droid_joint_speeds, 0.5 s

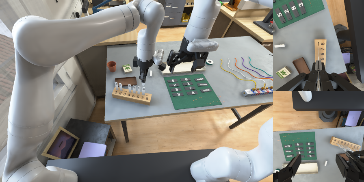R joints -19 9 -42 83 6 90 157, 401 -225 294, 0 0 -100, 0 100 0, 85. L joints 35 39 -21 57 13 87 55, 463 -70 184, 0 1 -100, -95 31 1, 1. Camera 19 -5 659, 61 -4 -79, -6 -100 0

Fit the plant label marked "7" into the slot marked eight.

[0.00, 0.00, 0.00, 0.00, 0.00, 0.00, 0.00, 0.00, 0.07, 0.13, 0.02, 0.21, 0.04, -0.33, -0.11, 1.00]
